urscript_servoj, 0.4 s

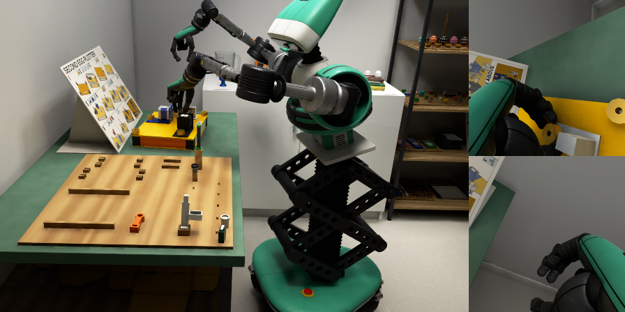R joints 133 86 -82 112 -102 97 -136, 481 -419 1053, 0 0 -100, 92 -39 0, 26, tips 15 26 124, 24 68 125, 7 67 125, -10 40 66, -22 39 59. L joints 119 16 -94 94 85 -55 14, 524 -130 916, 16 7 -98, -40 92 0, 23, tips 14 -27 124, 24 -65 125, 6 -64 125, -9 -40 64, -22 -39 58. Torso joints 139. Base. Camera 690 1401 1378, -22 -90 -38, -97 22 3
servoj([2.3185, 1.4999, -1.4302, 1.9568, -1.7875, 1.6858, -2.3722]) # right
rq_move(185) # right
set_thumb([0.015, 0.026, 0.124]) # right
set_index([0.024, 0.068, 0.125]) # right
set_middle([0.007, 0.067, 0.125]) # right
set_ring([-0.010, 0.040, 0.066]) # right
set_little([-0.022, 0.039, 0.059]) # right
servoj([2.0778, 0.2805, -1.6352, 1.6481, 1.4762, -0.9573, 0.2489]) # left
rq_move(194) # left
set_thumb([0.014, -0.027, 0.124]) # left
set_index([0.024, -0.065, 0.125]) # left
set_middle([0.006, -0.064, 0.125]) # left
set_ring([-0.009, -0.040, 0.064]) # left
set_little([-0.022, -0.039, 0.058]) # left
set_torso([0.139])
set_base([0.000, 0.000, 0.0000])

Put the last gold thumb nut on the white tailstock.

servoj([2.3177, 1.5018, -1.4307, 1.9561, -1.7874, 1.6841, -2.3742]) # right
servoj([2.0815, 0.2710, -1.6366, 1.6413, 1.4726, -0.9665, 0.2691]) # left
rq_move(250) # left
set_thumb([0.016, -0.047, 0.118]) # left
set_index([0.023, -0.058, 0.123]) # left
set_middle([0.006, -0.057, 0.122]) # left
set_ring([-0.010, -0.040, 0.060]) # left
set_little([-0.021, -0.040, 0.055]) # left
